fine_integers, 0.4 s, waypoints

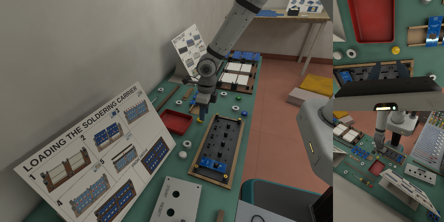R 529 -1 875, 0 0 -100, -12 -99 0, 44. Base. Camera 451 613 1370, 30 -73 -61, -94 -33 -6
52881,-128,87545,-31318,1830,9,4391,0,0,0

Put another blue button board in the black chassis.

58347,-15780,86033,-31384,1884,7,4391,-1,0,2
